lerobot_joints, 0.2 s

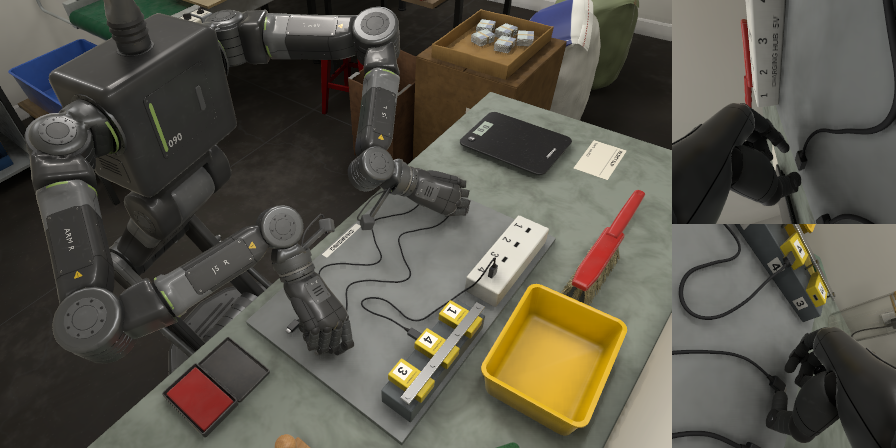R joints 66 38 -73 108 28 -99 63, 508 -204 21, -2 -31 -95, 99 -15 3, 13, tips 18 27 106, 17 67 107, 6 43 74, -10 40 66, -21 39 59. L joints 94 24 -115 93 33 -89 56, 575 212 37, 14 75 -64, -99 16 -3, 15, tips 15 -26 124, 15 -68 125, 6 -43 74, -10 -40 66, -21 -39 60. Torso joints 313. Base. Camera 830 -561 790, -42 57 -71, 85 52 -8
{"right_j1.pos": 65.7, "right_j2.pos": 37.6, "right_j3.pos": -72.8, "right_j4.pos": 107.8, "right_j5.pos": 28.2, "right_j6.pos": -99.4, "right_j7.pos": 62.7, "right_grip.pos": 14, "right_thumb_x.pos": 17.5, "right_thumb_y.pos": 27.1, "right_thumb_z.pos": 106.5, "right_index_x.pos": 17.5, "right_index_y.pos": 67.1, "right_index_z.pos": 107.3, "right_middle_x.pos": 6.5, "right_middle_y.pos": 43.2, "right_middle_z.pos": 74.0, "right_ring_x.pos": -9.7, "right_ring_y.pos": 40.4, "right_ring_z.pos": 66.0, "right_little_x.pos": -21.2, "right_little_y.pos": 39.3, "right_little_z.pos": 59.4, "left_j1.pos": 93.6, "left_j2.pos": 24.4, "left_j3.pos": -114.9, "left_j4.pos": 93.5, "left_j5.pos": 32.9, "left_j6.pos": -89.4, "left_j7.pos": 56.2, "left_grip.pos": 15, "left_thumb_x.pos": 14.6, "left_thumb_y.pos": -25.8, "left_thumb_z.pos": 124.3, "left_index_x.pos": 15.4, "left_index_y.pos": -67.5, "left_index_z.pos": 125.5, "left_middle_x.pos": 6.2, "left_middle_y.pos": -43.4, "left_middle_z.pos": 73.9, "left_ring_x.pos": -9.9, "left_ring_y.pos": -39.9, "left_ring_z.pos": 66.3, "left_little_x.pos": -21.4, "left_little_y.pos": -39.0, "left_little_z.pos": 59.6, "t1.pos": 312.6, "forward.pos": 0.0, "left.pos": 0.0, "turn_left.pos": 0.0}

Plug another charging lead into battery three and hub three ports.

{"right_j1.pos": 64.7, "right_j2.pos": 37.3, "right_j3.pos": -73.2, "right_j4.pos": 107.0, "right_j5.pos": 27.3, "right_j6.pos": -98.7, "right_j7.pos": 63.4, "right_grip.pos": 14, "right_thumb_x.pos": 17.4, "right_thumb_y.pos": 27.1, "right_thumb_z.pos": 106.8, "right_index_x.pos": 17.3, "right_index_y.pos": 67.6, "right_index_z.pos": 107.3, "right_middle_x.pos": 6.5, "right_middle_y.pos": 43.6, "right_middle_z.pos": 73.3, "right_ring_x.pos": -9.7, "right_ring_y.pos": 40.5, "right_ring_z.pos": 65.8, "right_little_x.pos": -21.0, "right_little_y.pos": 39.3, "right_little_z.pos": 59.4, "left_j1.pos": 92.2, "left_j2.pos": 24.0, "left_j3.pos": -115.3, "left_j4.pos": 92.7, "left_j5.pos": 31.9, "left_j6.pos": -89.0, "left_j7.pos": 57.0, "left_grip.pos": 15, "left_thumb_x.pos": 14.7, "left_thumb_y.pos": -25.5, "left_thumb_z.pos": 124.4, "left_index_x.pos": 15.3, "left_index_y.pos": -67.8, "left_index_z.pos": 125.5, "left_middle_x.pos": 6.1, "left_middle_y.pos": -43.3, "left_middle_z.pos": 73.6, "left_ring_x.pos": -9.9, "left_ring_y.pos": -40.0, "left_ring_z.pos": 65.7, "left_little_x.pos": -21.2, "left_little_y.pos": -39.1, "left_little_z.pos": 59.4, "t1.pos": 312.5, "forward.pos": 0.0, "left.pos": 0.0, "turn_left.pos": 0.0}
